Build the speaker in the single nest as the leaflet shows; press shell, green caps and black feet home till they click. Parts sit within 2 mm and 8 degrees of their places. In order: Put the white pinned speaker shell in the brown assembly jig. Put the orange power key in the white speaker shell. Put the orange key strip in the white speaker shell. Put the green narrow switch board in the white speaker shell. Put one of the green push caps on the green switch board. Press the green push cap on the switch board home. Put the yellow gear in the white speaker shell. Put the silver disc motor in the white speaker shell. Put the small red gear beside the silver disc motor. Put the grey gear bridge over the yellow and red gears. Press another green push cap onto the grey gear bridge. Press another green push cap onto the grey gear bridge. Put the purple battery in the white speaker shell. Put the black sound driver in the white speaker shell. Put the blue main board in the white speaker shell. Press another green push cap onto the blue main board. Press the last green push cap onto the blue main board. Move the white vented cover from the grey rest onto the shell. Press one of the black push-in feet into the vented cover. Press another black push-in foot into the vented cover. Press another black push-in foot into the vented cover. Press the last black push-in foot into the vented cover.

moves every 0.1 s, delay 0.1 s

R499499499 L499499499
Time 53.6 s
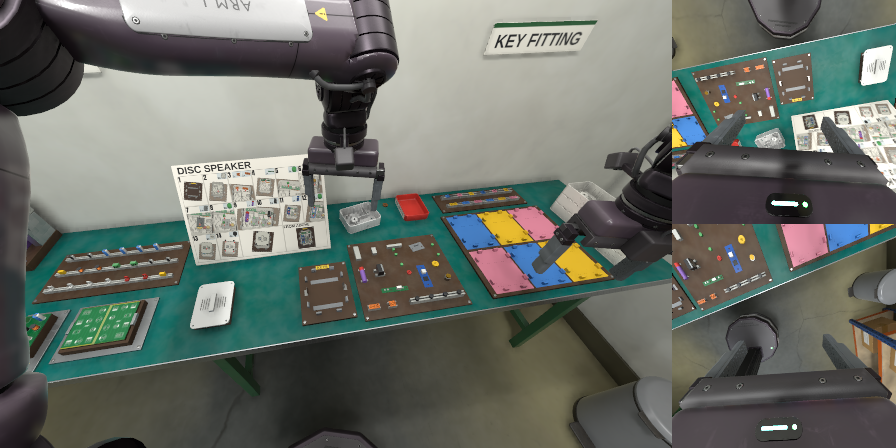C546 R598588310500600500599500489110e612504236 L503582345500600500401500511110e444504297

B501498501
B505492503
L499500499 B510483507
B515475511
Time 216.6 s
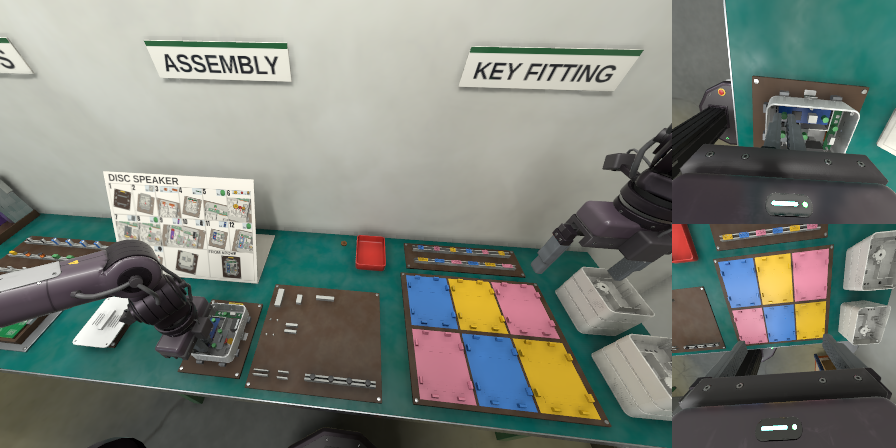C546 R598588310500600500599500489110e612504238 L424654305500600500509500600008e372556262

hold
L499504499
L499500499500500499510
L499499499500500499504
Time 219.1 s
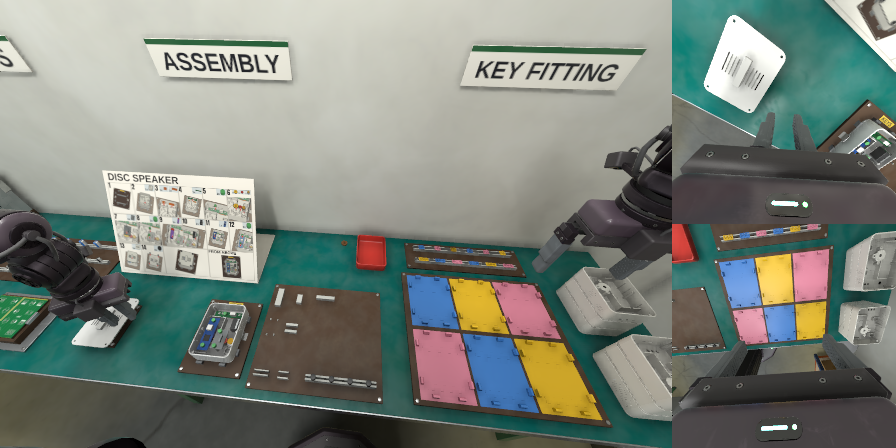C546 R598588310500600500599500489110e612504237 L374645316501600500594499534026e370555246

L457514510500530501500
L468511506500522501500
L480508504501515501500
L491503501
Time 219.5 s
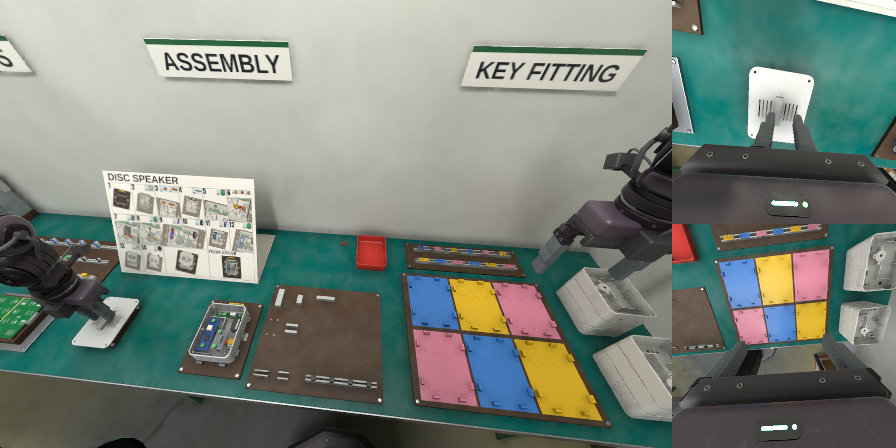C546 R598588310500600500599500489110e613504237 L357651320500600500600500495026e371555252

L498500500500502500500
hold
hold
hold
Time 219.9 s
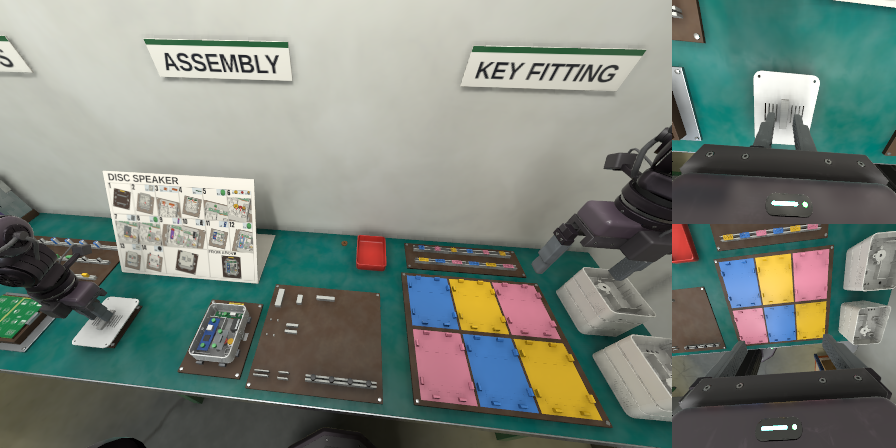C546 R598588310500600500599500489110e612504237 L356652320501600500600499491026e371555254

hold
hold
L502498498
hold
hold
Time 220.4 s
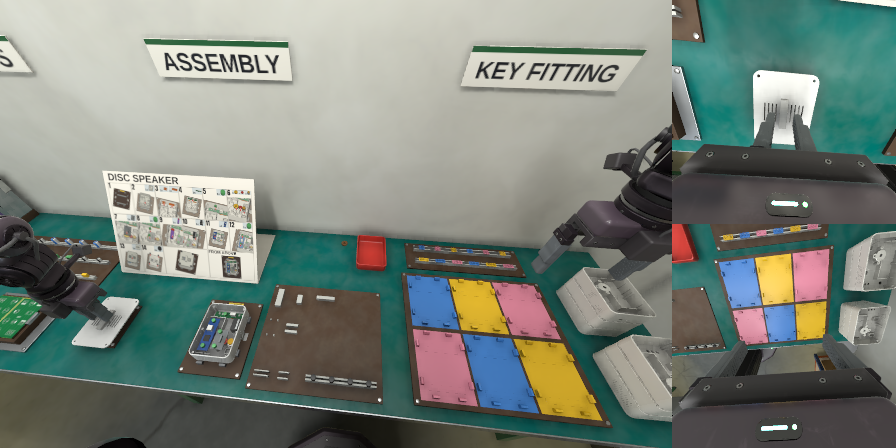C546 R598588310500600500599500489110e612504237 L356652320500600500600500491026e371555253

hold
L500504499
L500509499
L500509499
L500506499
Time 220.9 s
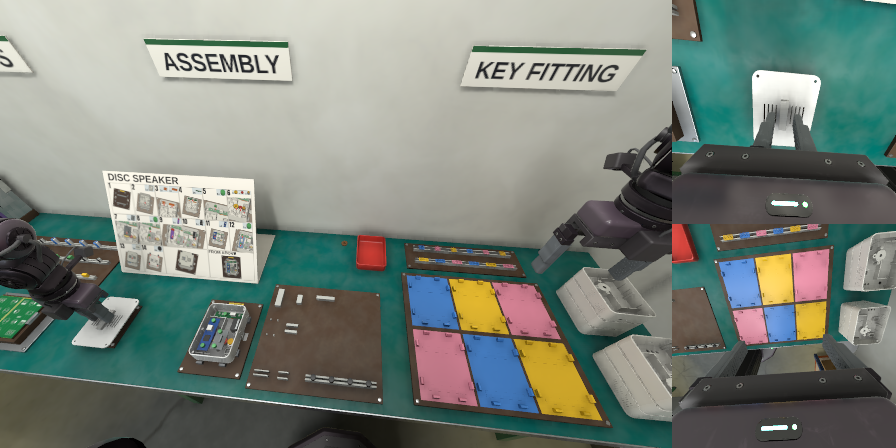C546 R598588310500600500599500489110e612504237 L356654320500600500600500491026e371555254

L501504499
L501502499
hold
hold
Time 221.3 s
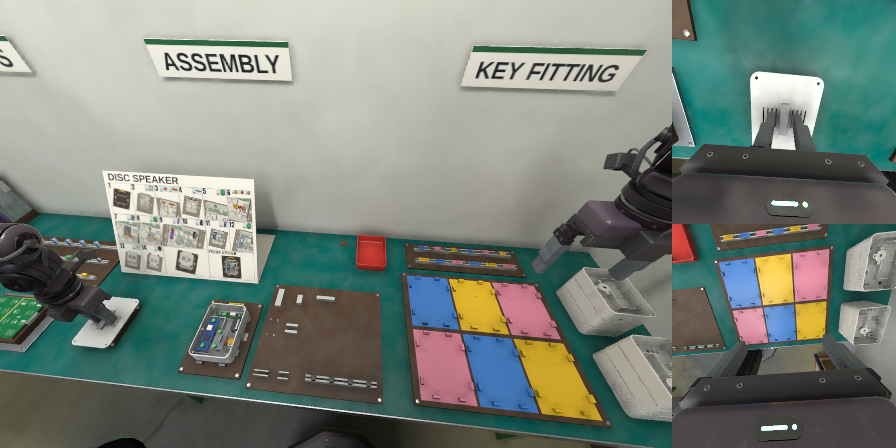C546 R598588310500600500599500489110e612504237 L356656320500600500600500491026e371555255

L501499499500500500481
hold
hold
hold
hold
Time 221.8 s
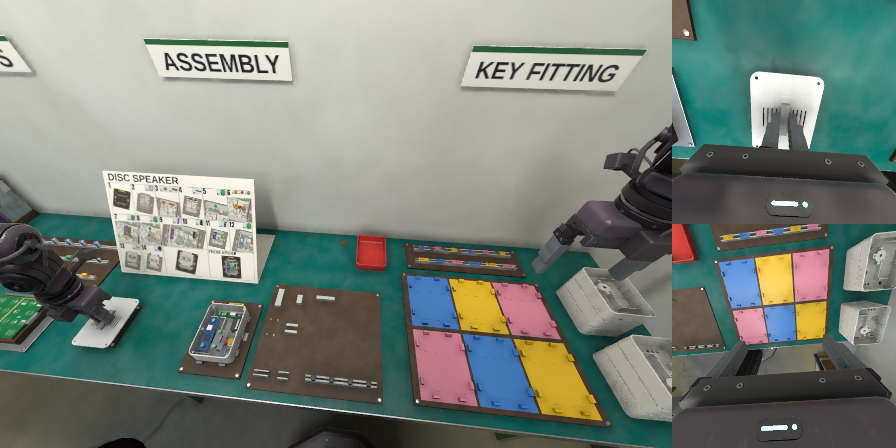C546 R598588310500600500599500489110e612504237 L356656320501600500600499491011e371555255

hold
L501499499501500500496
hold
hold
hold
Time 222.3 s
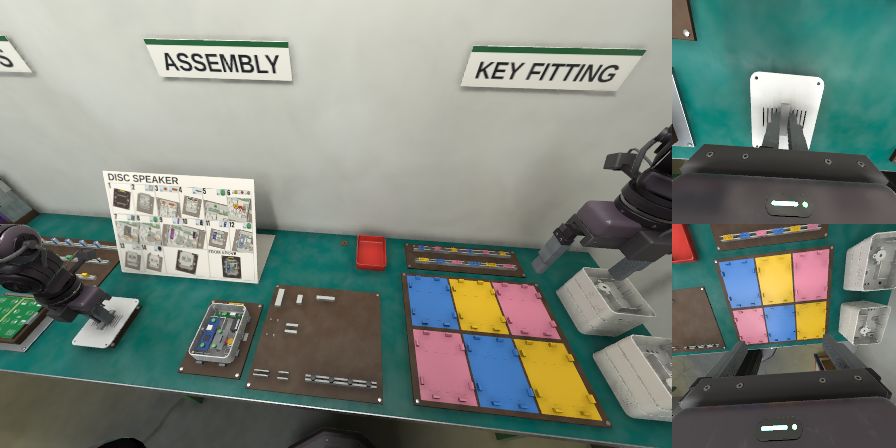C546 R598588310500600500599500489110e612504237 L356656320501600500600499491011e371555255

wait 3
L501494499
L503486498
L513476497
L525471497
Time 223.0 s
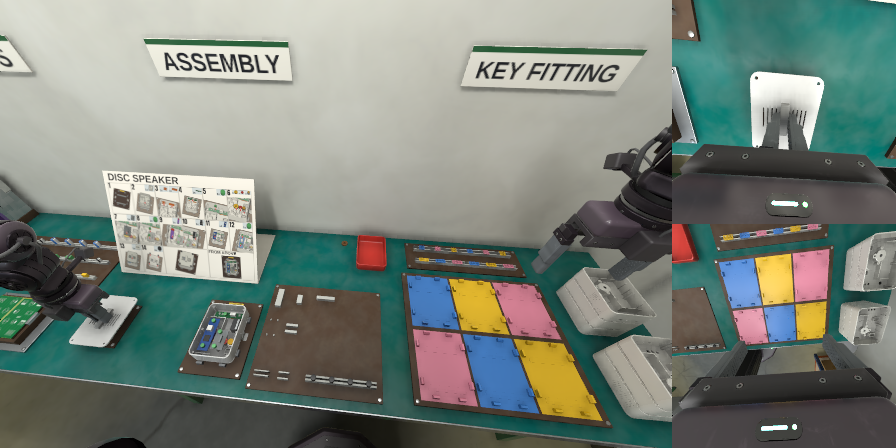C546 R598588310500600500599500489110e613504237 L357653320501600500600499491011e371555253

L540479495
L552492494
L559499494
L562499494
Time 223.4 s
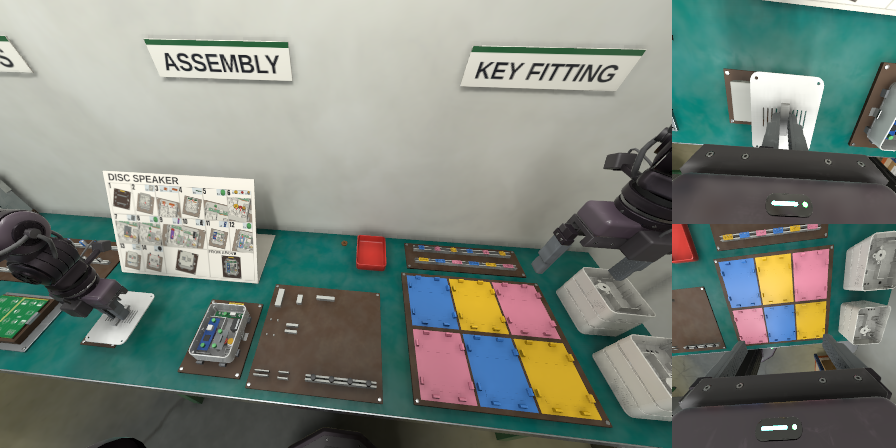C546 R598588310500600500599500489110e612504237 L379646318500600500600500491011e370554248

L564499493
L564500492
L564499493
Re499499502 L562499493e507498532
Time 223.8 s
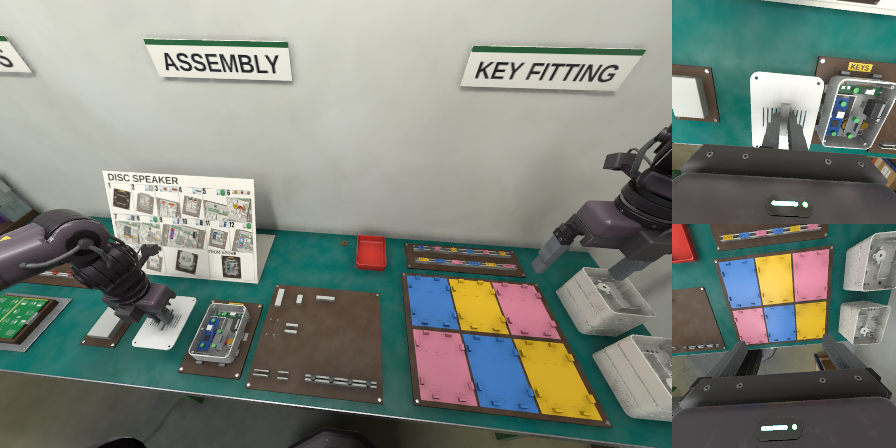C546 R598588310500600500599500489110e612504237 L403646316500600500600500491011e370554252

L556499494
L548499496500500500500
L535503494
L522504496
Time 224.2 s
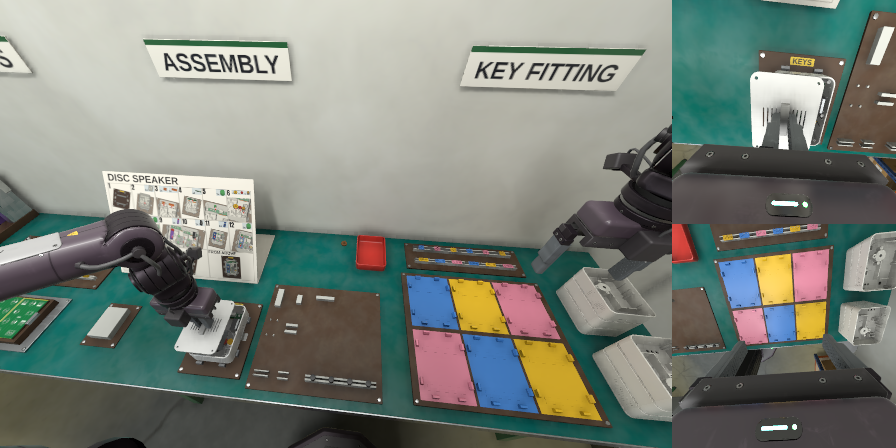C546 R598588310500600500599500489110e612503237 L427646313500600500600500491011e374554268

L511503498
hold
hold
hold
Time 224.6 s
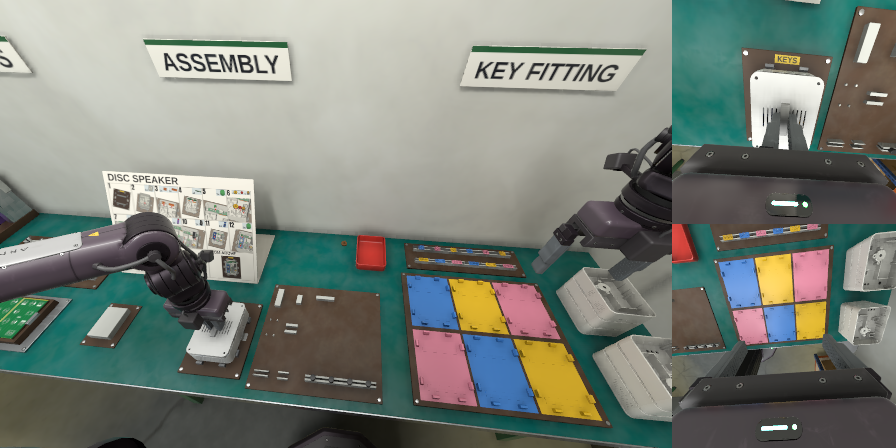C546 R598588310500600500599500489110e612503237 L430647313500600500600500491011e375554271

hold
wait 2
L499500499
hold
hold
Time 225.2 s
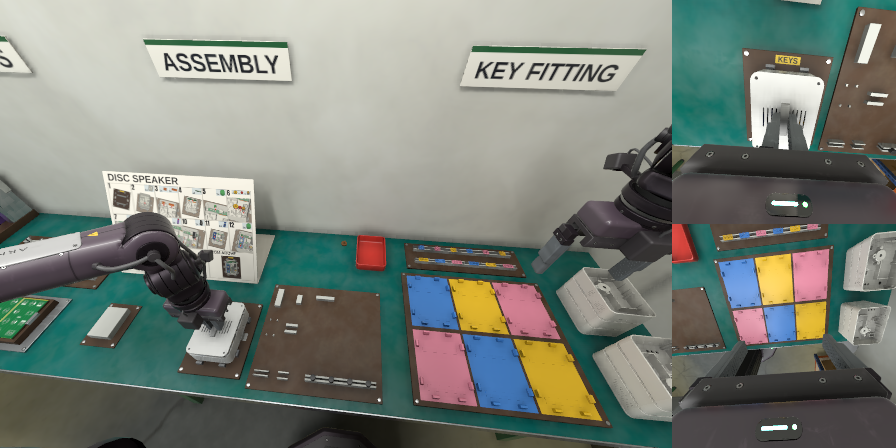C546 R598588310500600500599500489110e612503237 L430648313500600500600500491011e375554270

hold
L499501499498500503500
L498502498496500506500
hold
L501501499499500502500
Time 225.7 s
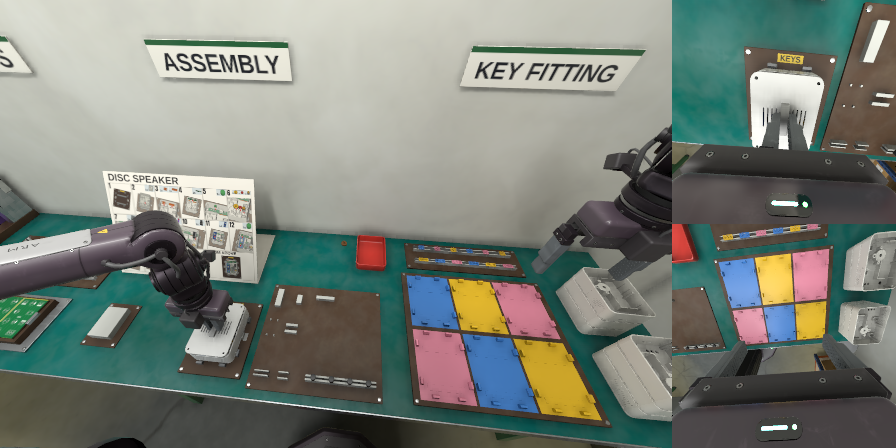C546 R598588310500600500599500489110e612503237 L430648313496600497599504491011e377554274

L502501500500500500500
L504500502
L504501502501500498500
L503502502503500497500
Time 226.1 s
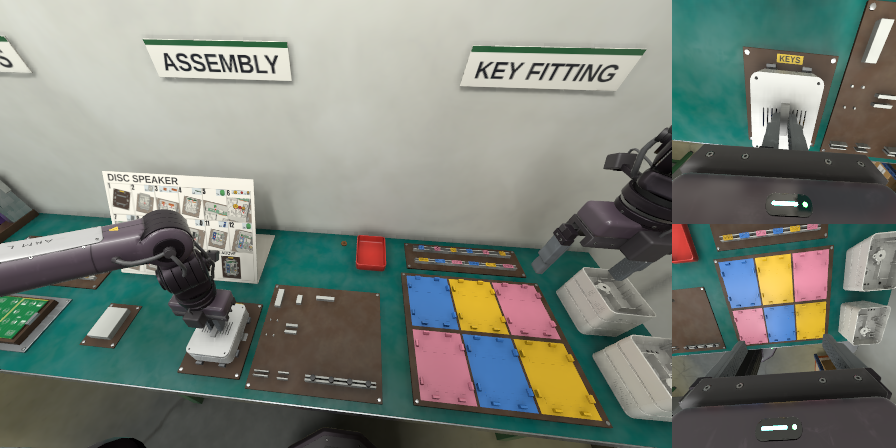C546 R598588310500600500599500489110e612503237 L430649313495600496599505491011e378554276

L502503502503500496500
L502503501503500496500
L500503500
L499502499
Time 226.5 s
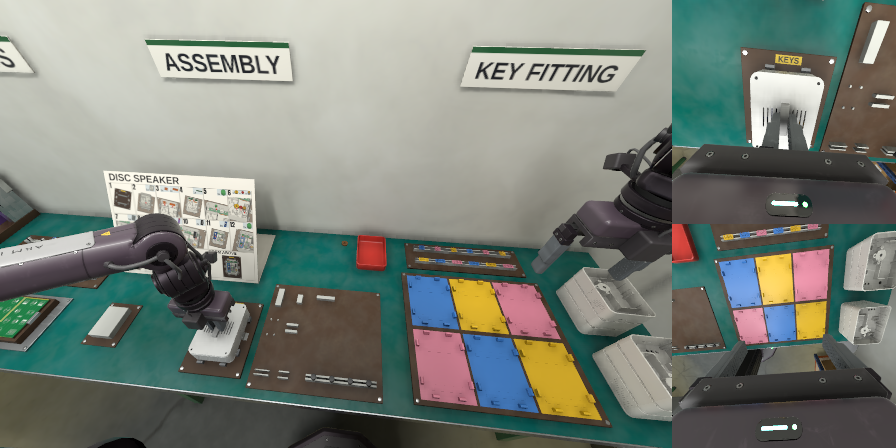C546 R598588310500600500599500489110e612503237 L430650314499600499600501491011e377554273

L499502499
hold
hold
L499501499
L499500499500500500510
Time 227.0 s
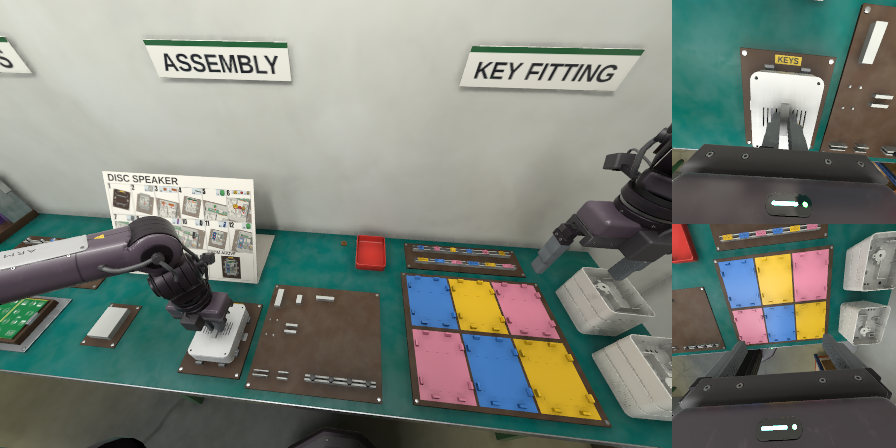C546 R598588310500600500599500489110e612503237 L430650313500600500600500491011e376554271

L499499499500500500507
hold
hold
hold
